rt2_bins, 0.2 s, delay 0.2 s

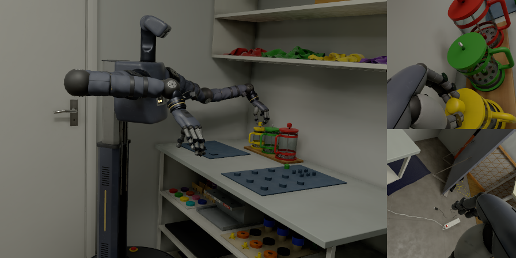R 399 -440 240, 0 0 -100, 87 -50 0, 96, tips 15 -12 123, 21 106 124, 4 106 125, -13 107 122, -28 104 102. L 511 691 169, 0 0 -100, -96 27 0, 19, tips 15 -30 124, 23 -63 125, 6 -64 125, -10 -42 56, -22 -42 51. Base. Camera 771 -1751 565, -26 95 -19, 96 28 5

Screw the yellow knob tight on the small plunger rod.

0 128 128 128 128 128 128 0 128 128 128 128 128 128 128 128 128 128 128 128 128 128 128 128 128 130 128 128 128 195 128 132 128 128 125 128 128 125 128 128 129 128 128 128 128 128 128 128
